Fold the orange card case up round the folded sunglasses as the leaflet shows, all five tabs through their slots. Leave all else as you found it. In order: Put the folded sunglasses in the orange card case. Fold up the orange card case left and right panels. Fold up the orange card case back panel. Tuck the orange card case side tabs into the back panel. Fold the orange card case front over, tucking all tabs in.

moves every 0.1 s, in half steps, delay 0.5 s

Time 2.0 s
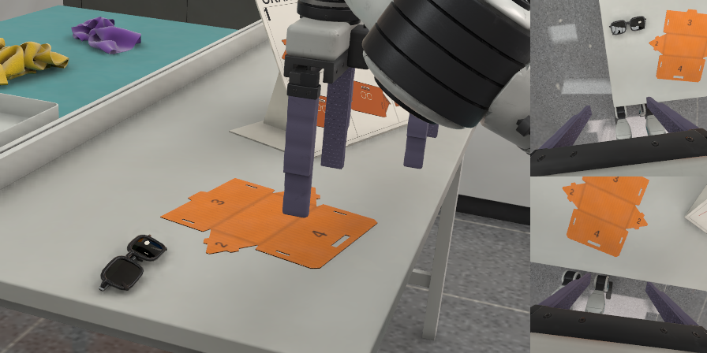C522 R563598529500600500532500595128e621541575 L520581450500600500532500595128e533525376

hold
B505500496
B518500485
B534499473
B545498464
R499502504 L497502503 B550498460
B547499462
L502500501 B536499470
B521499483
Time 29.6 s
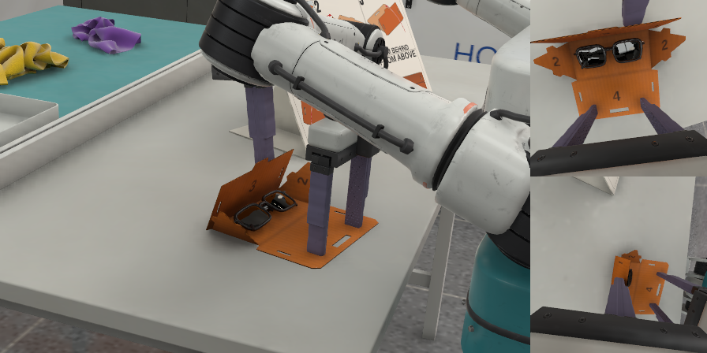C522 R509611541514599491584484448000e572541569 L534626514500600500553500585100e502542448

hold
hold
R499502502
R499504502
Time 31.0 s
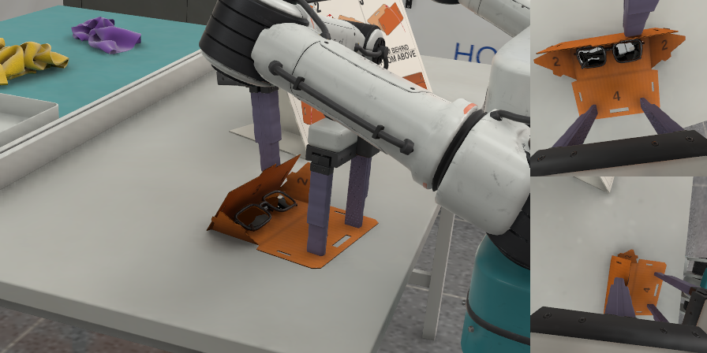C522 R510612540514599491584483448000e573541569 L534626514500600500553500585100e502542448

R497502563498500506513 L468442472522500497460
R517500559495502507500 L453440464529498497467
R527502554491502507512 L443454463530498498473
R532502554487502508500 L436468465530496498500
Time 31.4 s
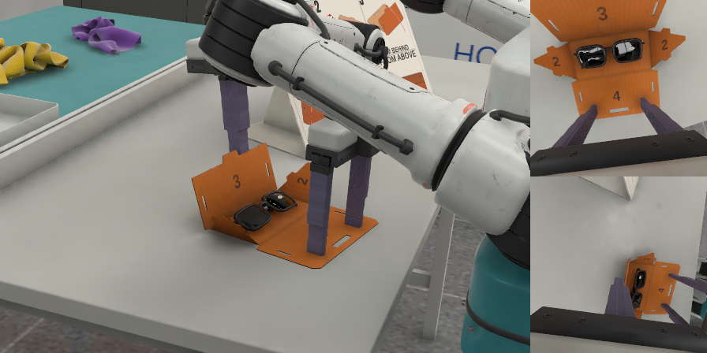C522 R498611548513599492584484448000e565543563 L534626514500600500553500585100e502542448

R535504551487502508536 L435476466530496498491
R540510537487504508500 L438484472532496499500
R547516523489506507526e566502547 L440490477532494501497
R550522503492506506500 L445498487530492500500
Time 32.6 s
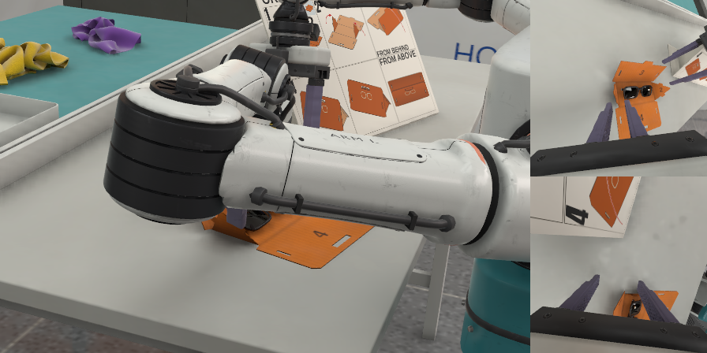C522 R516619568498596473582487444094e592549583 L501612500498580560545447572029e490549387

hold
L499502502
R501502498 L499510510
R501502496500502500500 L497520520502502501500
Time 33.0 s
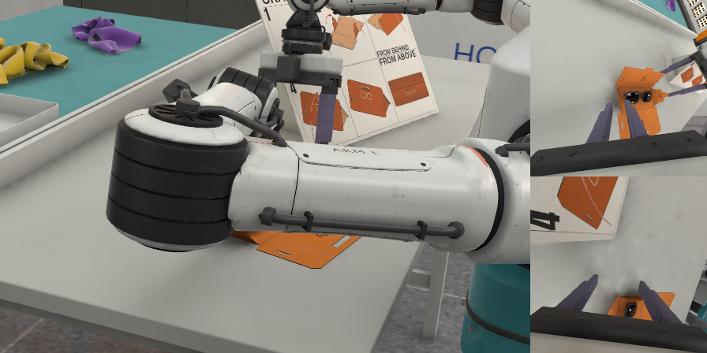C522 R520620566496596472581487443094e597550585 L498612500497575566543442569029e491552381

R499502496 L499528527
R498500495 L499530527500500500496
R498500495 L500524519
R498500495 L500514511500500500484
R498500495 L501506504
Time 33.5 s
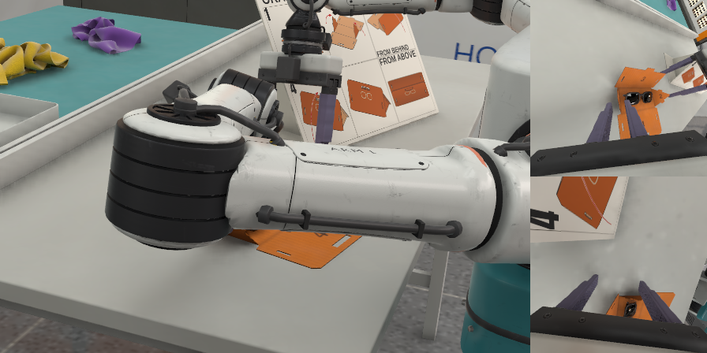C522 R520621566497596472581486443094e597550585 L498614501497575566543442569029e491552383

R496500494 L499502502499500502482
R496500494
R494500492
R493500489 L501498503489500507500
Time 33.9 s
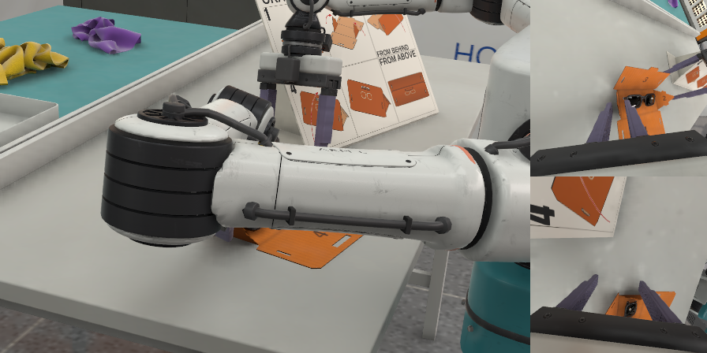C522 R520621565496596472581486443094e597550585 L498619506497575566543442569028e489555389

R491498484 L504496506478500513500
R491496484501500498500 L506496508473500516500
R489496483503500497497 L504496508472500518500
R489494483 L504496508472500518500
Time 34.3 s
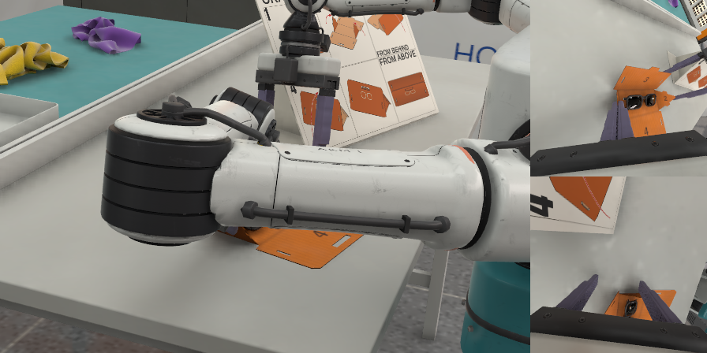C522 R519621564496596472581486443094e596550585 L498620507497575566544442569001e489555390

R493494485503498497500 L504498508472500518500
R495496483506498496493 L504498508472500518500e517458578
R495498485508500496493 L504500508473500516500
R496498488505500498500 L504500508473500516500
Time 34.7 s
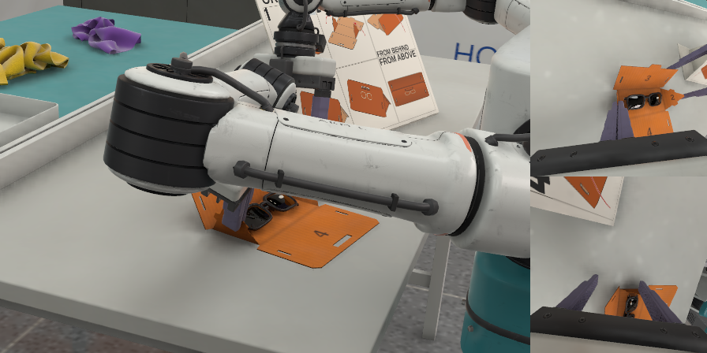C522 R517620560497596472581486443094e594550584 L499619508489584553549459577001e488550399

R497498490503498497500 L504502508475500517500
L502502505486500510500
R499500497 L501502503497500503500
hold
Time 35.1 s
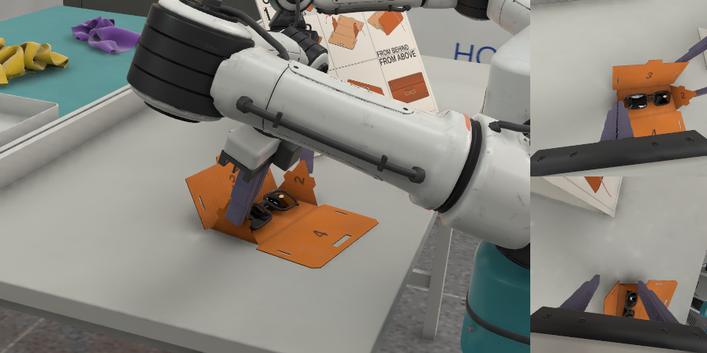C522 R515619557500597476581486443084e590548582 L500618510476591534553483583001e490541416

hold
hold
L500502500
R503498499502502501482
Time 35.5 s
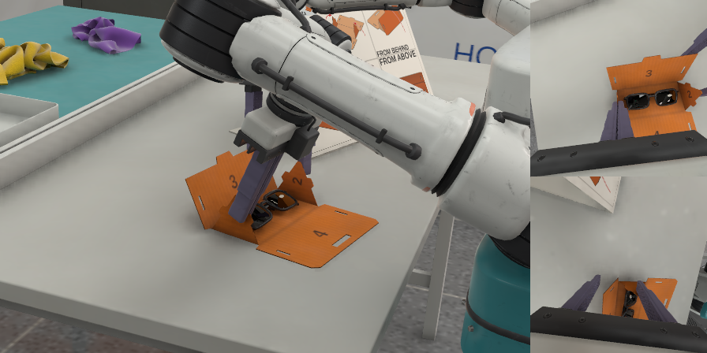C522 R514619555502598478581486443084e587547581 L500618511468593520554500584001e495536430

R508498494501502503500
R509496493506500508469
R508492494511500517500
R506492494513500522484
R506492494515498524500
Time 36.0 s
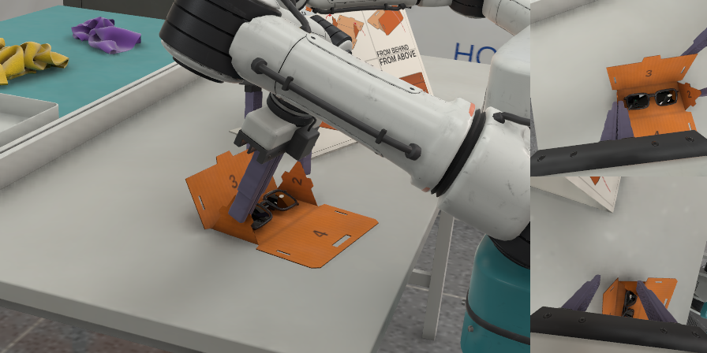C522 R514619555502598478581486443084e587547581 L500618511468593520553500584001e495536430

R509494493515496524488
R509494493513496524500e545492512
R509494493513496524487e540490508
R511496493515496522500
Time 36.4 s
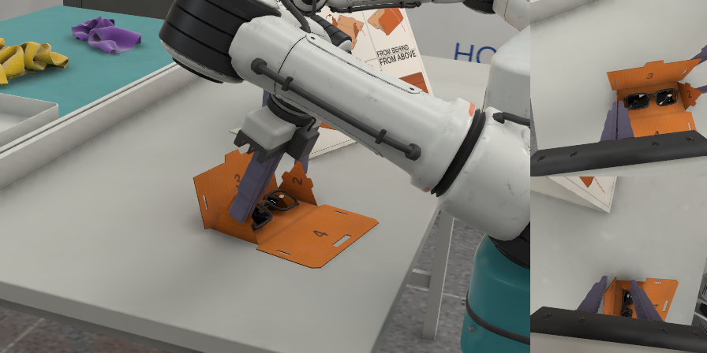C522 R516617554493599485581497442043e592546583 L500618511468593520554500584001e495536430

R511500493515496522494
R506504494513498522500
R500508500513500517500
R494518504516502510500
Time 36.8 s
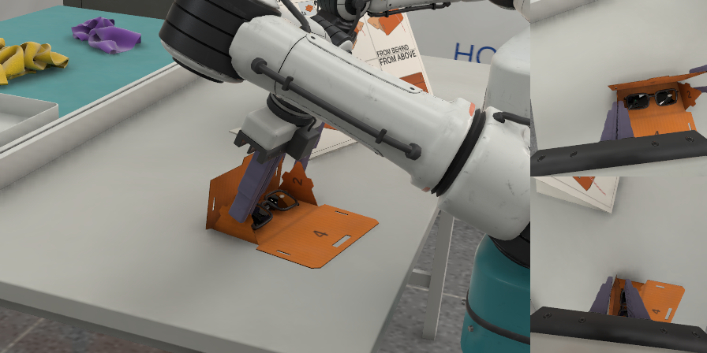C522 R518616552474597496581519445018e602544586 L501618511468593520554500584001e495536430

R489528507515504505497
R484530509516506503500
R486530510513504500506
R492518506505502498500
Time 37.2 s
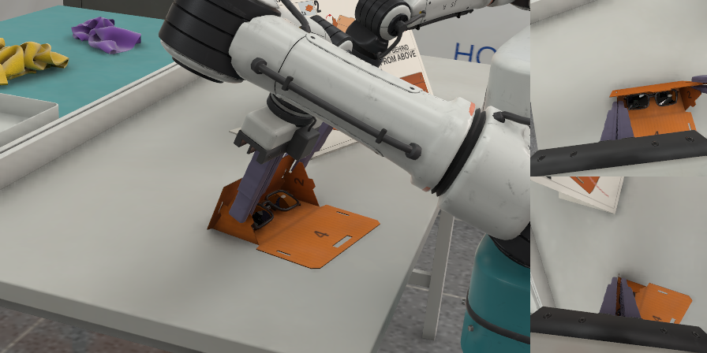C522 R519616551457590506577540450009e610544587 L501618511468593521554500584001e495536430

R499510504501502498495
R502506501501500503500
R500502500502500505500
R500500500502500505500
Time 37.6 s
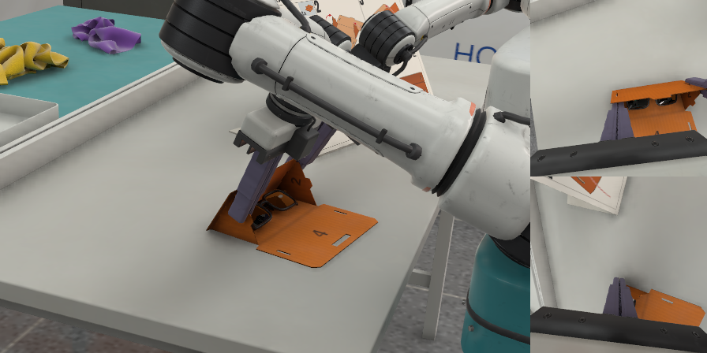C522 R517620552454587517574548453002e606545587 L500618511468593520553500585001e495536430

R500502500502500505500
R500504500504500508500
hold
R498506499502500505500
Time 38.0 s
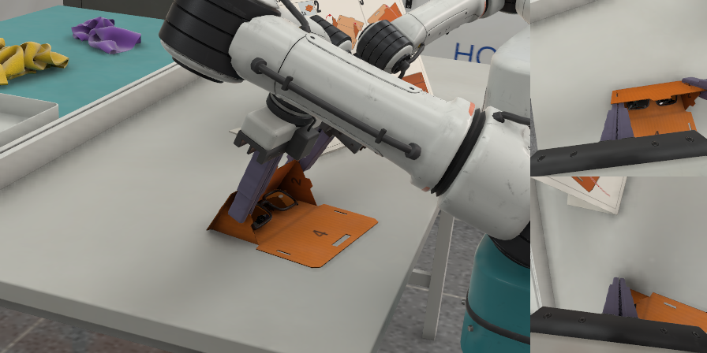C522 R517623553453586520573550454001e603546586 L500618511468593520553500585001e495536430

R498506499
hold
hold
R498506499502500505515 L500504500497500497512
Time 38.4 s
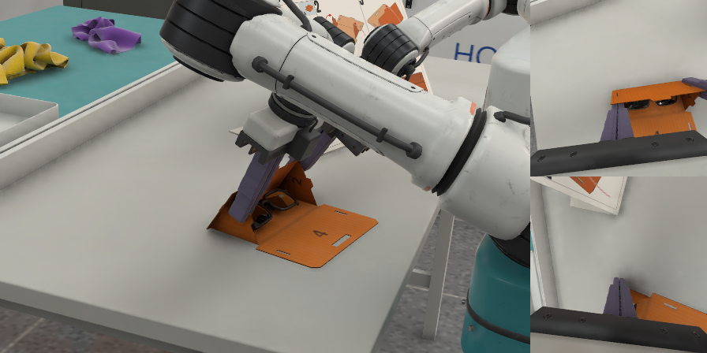C522 R517623553451585522572553454001e604546587 L501618511467592521553500585001e495536430

hold
hold
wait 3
R506496508500500500500 L505482498
R515496524498500495500 L512456491
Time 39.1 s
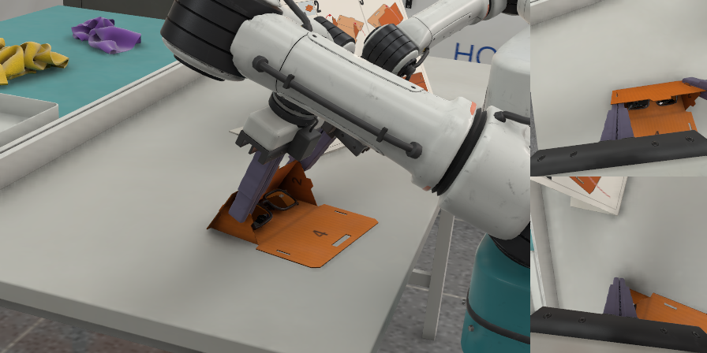C522 R517622553451585522571553454001e604546587 L500618511467592521553501585001e496536430

R515494535492500487500 L528448487502488494500
R504492536487500478500e515484499 L547458481505466485500
R489492530485500476497e486478491 L557478482507450481497
R480490520486500474500 L559496489505446480500
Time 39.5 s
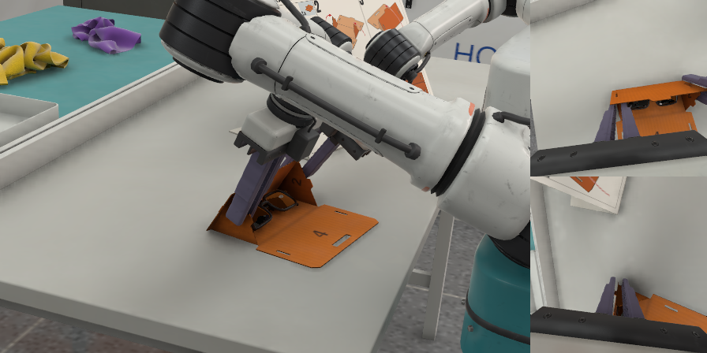C522 R516623553450583523571555455016e604547587 L500619511468593520554501584013e495536430

R474490512489502473500 L559506495503444480500
R468492506491502471495 L559510500503444480500e516494533
R466494499492502469494 L561512502504444482500
R469494493489502471500 L561512502504444482497
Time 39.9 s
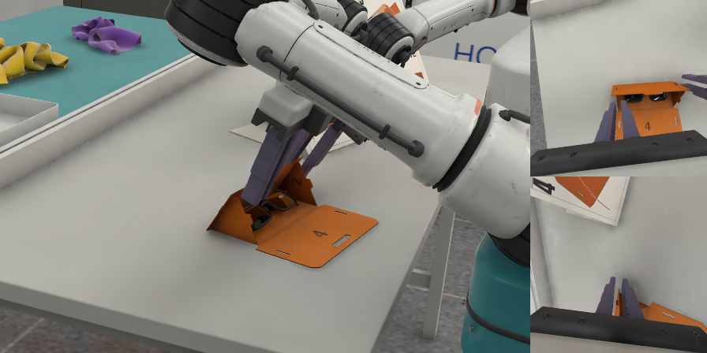C522 R519622559458589517575545452016e609546587 L507609508471594518543496590013e497531428

R472496484489500473495 L560514504504444482491
R478498471489500473500 L560518511502444482500
R485500459488500474500 L559522519502442484500
R488502451487500478500 L556526526499442485500
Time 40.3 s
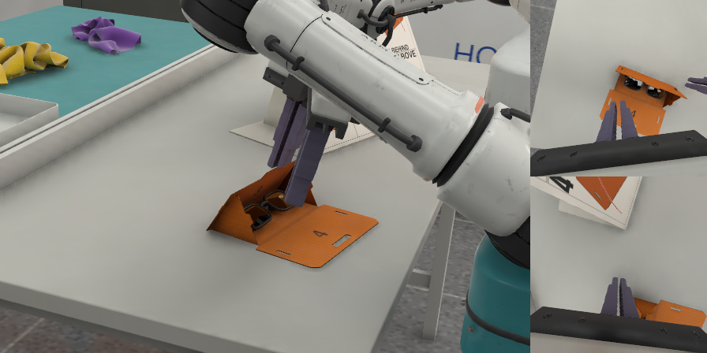C522 R513620563478597508582523448006e597542584 L520609506479597510500490599009e500530434

R490502450488500481500 L553528529496446486500
R491504452490500481500 L548526532496450486500
R494502464491500484500 L537522528498460489500
R497502478495500490500 L523514519500476494500
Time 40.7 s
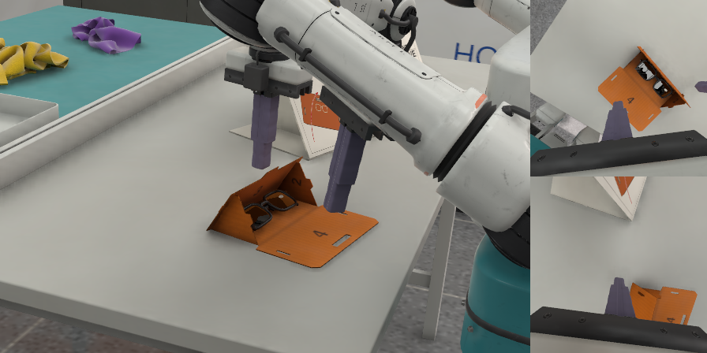C522 R507619559501600499584498446000e580543575 L534613507488599505457491590000e503530441

R498500487498500495500 L511508510501488498500
hold
hold
hold
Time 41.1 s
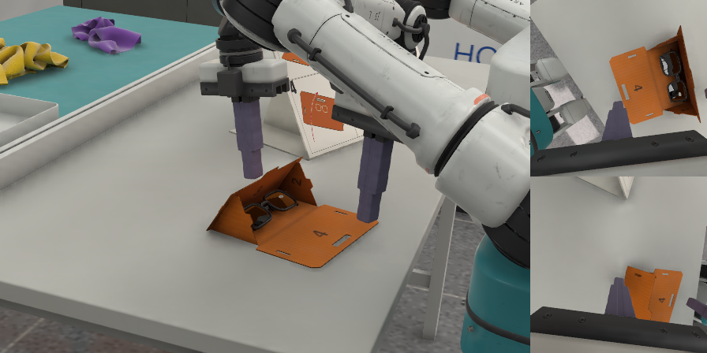C522 R505619548517598489583479448000e567547567 L545618514498600499423499564000e508534451

hold
hold
R501500503
hold
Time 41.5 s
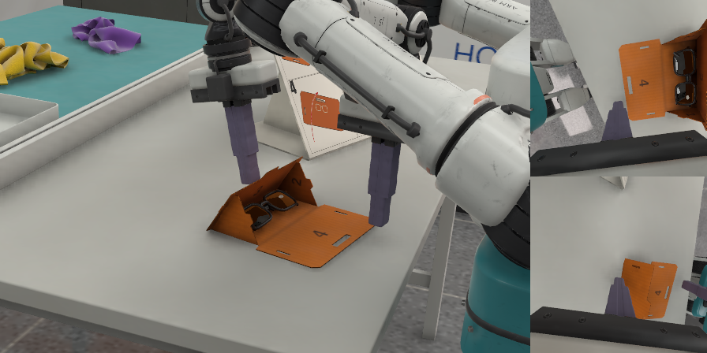C522 R504620544523596486581473448000e563548563 L549621516501600499416502554000e510536454

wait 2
R504504495 L499514502500498500500
R510508491499500502500 L497526503
R512510491 L497526503e501506504
R508506494 L497520503
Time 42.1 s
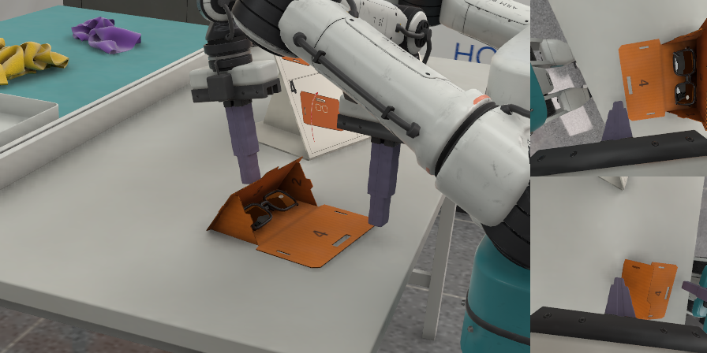C522 R505620545522596486581474448000e564548563 L549621516501600499416502554000e510536454

R508504496 L495514502
R506502496 L494510504
R506500496 L492504506
R508500494 L489504507
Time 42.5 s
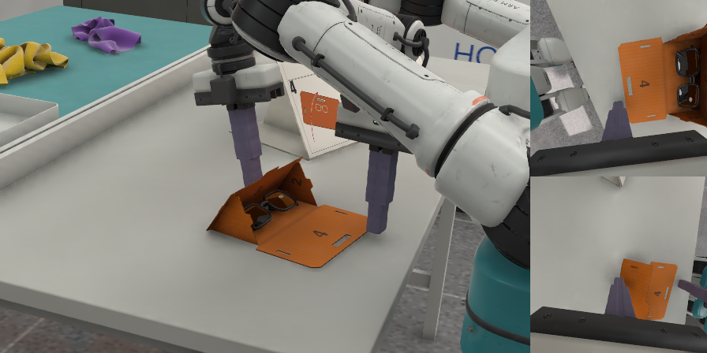C522 R506621543522597486582474448000e565548564 L548624517501600499416502553000e510537455

L489504507
L492502506
L492500506
R503502499 L492496504
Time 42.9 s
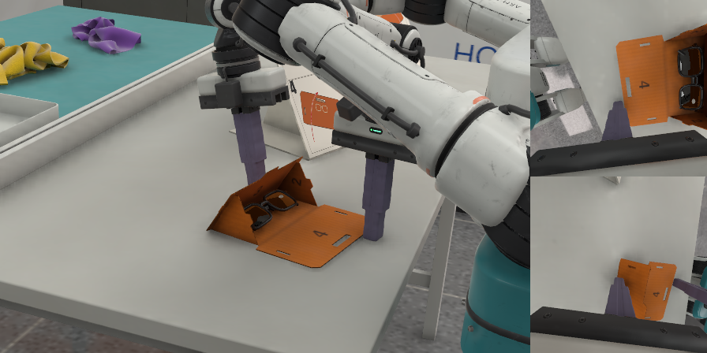C522 R508621542521597486582474448000e566548566 L548626517502600499416502554000e510538456

L492490504
L492482504
L492476504
L490472505502498505500
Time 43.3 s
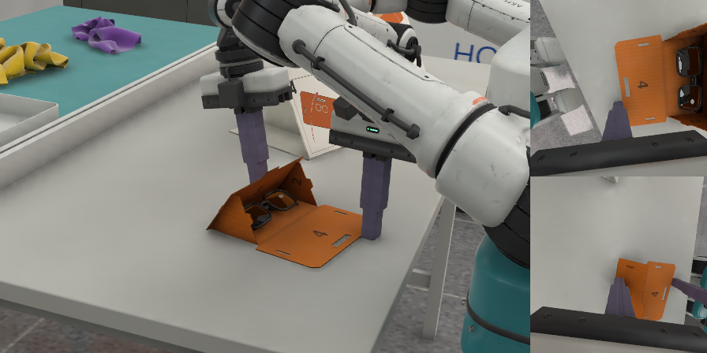C522 R508621542521597486582475448000e567548567 L547626518502600498416503554000e510538456

L489468507507498511500
L487466508510500514500
L481464510511500517500
L478464513512500519500
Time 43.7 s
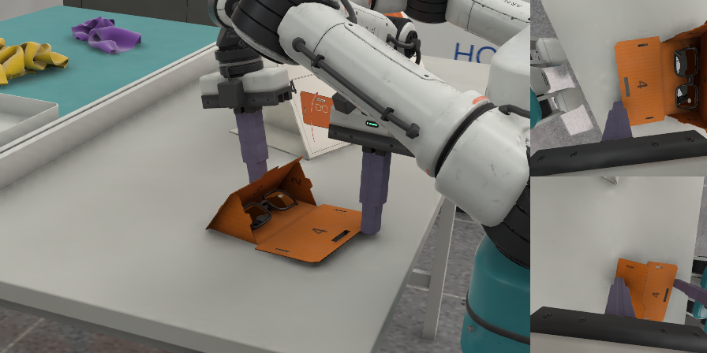C522 R508621542521597486582475448000e567548567 L547624518502600498416503554000e510538455

L474468514512500519500
L471470517512500519500
L465476521512498521500
L462482523512498521500
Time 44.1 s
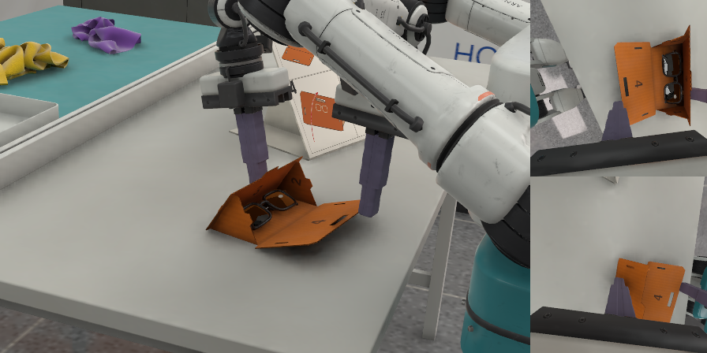C522 R508621542521597486582475448000e567548567 L545617519495600503416494553000e511533454

L460488524510500519500
L458492523509500516500
L459500526510500514500
L462508525510500514500
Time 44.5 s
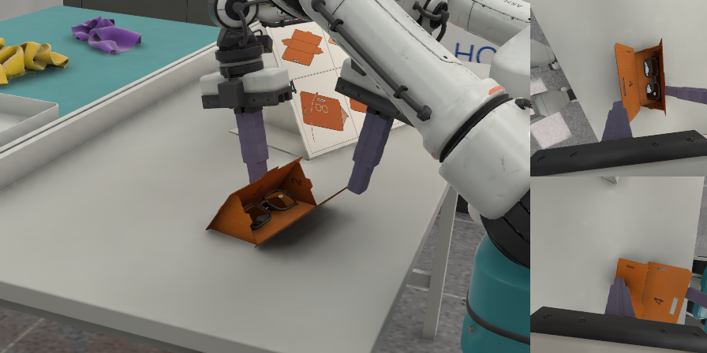C522 R508621542521597486582475448000e567548567 L540610522481597512418478552000e514526452

L465514521509500516500
L470522519509500516500
L475522517508500513500
L479518512507500511500e511498510
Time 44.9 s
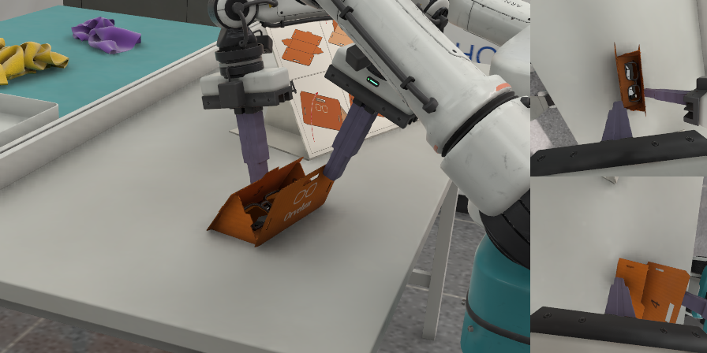C522 R508621542521597486582474448000e567548567 L531608527468593519421463549000e517523452

L484514509506500508500
L487510508506500508500
L489508507504500506500
L489506507502500505500e492514504
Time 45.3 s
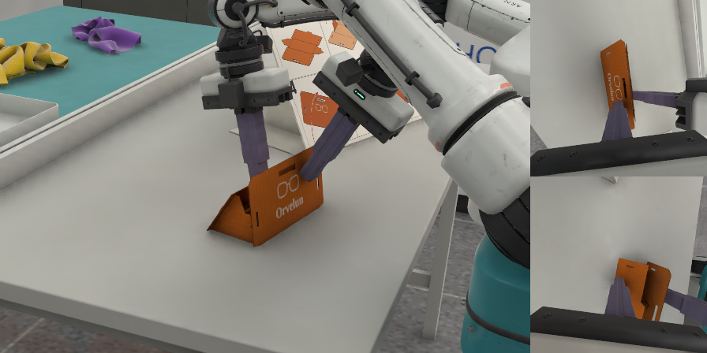C522 R508621542521597486582474448000e567548567 L524611532459588525426452547000e518523454

L490506505e485522501
L492504506500500500500e485518499
Le490512499
hold
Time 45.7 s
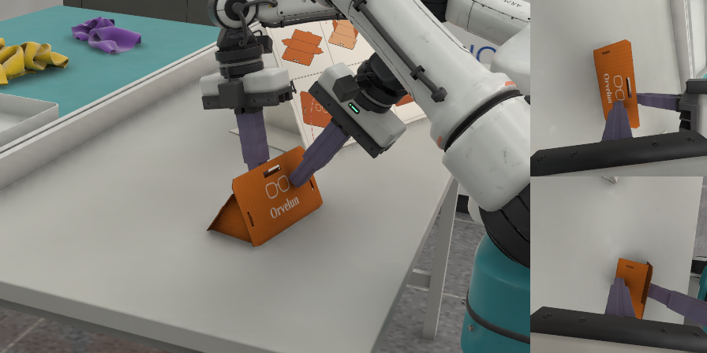C522 R508621542522597486582474448000e567547567 L520614534452583530430444544000e520523456

hold
hold
R497498501 L498502499
R490492505 L506498496499500497500
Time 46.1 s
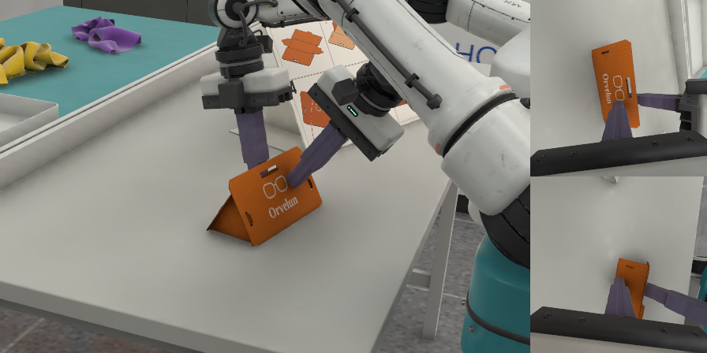C522 R508621542521597486582475448000e567548567 L519614535451582531431443544000e518526456

R481486510 L517492489497500497500
R481478519502500501531 L524482481496500494525
R495464538504500506500 L523470464492500487500
R513448558505500510540 L521460446488500481540
R525440566507500511540e555458536 L520452433485500476540
